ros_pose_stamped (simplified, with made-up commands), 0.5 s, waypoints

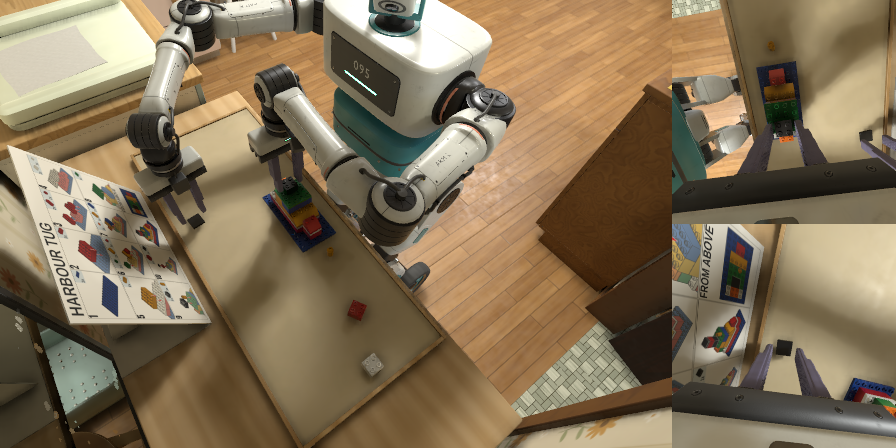R 558 -115 53, 0 0 -100, -100 -3 0, 42. L 350 -3 120, 0 0 -100, 100 -8 0, 41. Base. Camera 638 489 816, -36 -40 -84, -77 64 2
right_pose: {position: {x: 0.5577, y: -0.1148, z: 0.0531}, orientation: {x: -0.717, y: 0.697, z: -0.001, w: 0.001}}
right_gripper: {position: 0.0418}
left_pose: {position: {x: 0.3499, y: -0.0027, z: 0.1205}, orientation: {x: -0.735, y: -0.678, z: 0.001, w: 0.000}}
left_gripper: {position: 0.0405}
base: {forward: 0.0000, left: 0.0000, turn_left: 0.000}

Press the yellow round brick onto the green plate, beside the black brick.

right_pose: {position: {x: 0.5576, y: -0.1150, z: 0.0540}, orientation: {x: -0.714, y: 0.700, z: -0.003, w: -0.001}}
left_pose: {position: {x: 0.3574, y: 0.0690, z: 0.1305}, orientation: {x: -0.732, y: -0.681, z: 0.003, w: 0.002}}
left_gripper: {position: 0.0255}
base: {forward: 0.0000, left: 0.0000, turn_left: -0.001}
